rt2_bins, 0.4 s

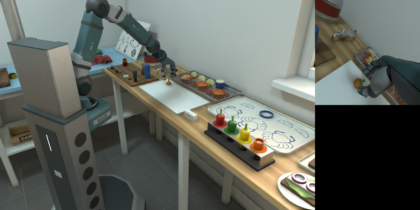R 567 -165 64, 0 0 -100, 94 -33 0, 38, tips 15 20 125, 24 73 125, 6 73 126. Base. Camera -632 -863 605, 74 48 -46, 53 -85 -4

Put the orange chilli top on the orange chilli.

0 128 128 106 128 128 128 220 128 132 128 128 123 128 128 122 128 128 128 128
